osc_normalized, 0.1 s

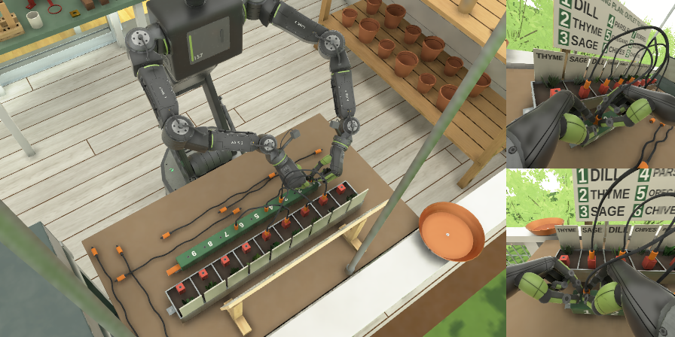R 612 88 871, 16 59 -79, 97 -24 1, 0, tips 16 37 124, 16 58 125, 7 45 63, -10 44 55, -22 42 50. L 609 117 869, -19 -79 -58, -97 23 1, 0, tips 15 -38 124, 16 -57 126, 6 -44 74, -10 -40 66, -21 -39 59. Base. Camera 1141 -536 2206, -43 31 -85, 55 83 3

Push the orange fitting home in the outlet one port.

[0.000, 0.000, 0.000, 0.000, 0.000, 0.000, 1.00, 0.000, 0.000, 0.000, 0.000, 0.000, 0.000, 0.000, 0.000, 0.000, 0.000, 0.000, 0.000, 0.000, 0.000, 0.000, 0.000, 0.000, 0.000, 0.000, 0.000, 0.000, 0.99, 0.000, 0.000, 0.000, 0.000, 0.000, 0.000, 0.000, 0.000, 0.000, 0.000, 0.000, 0.000, 0.000, 0.000, 0.000, 0.000, 0.000, 0.000]
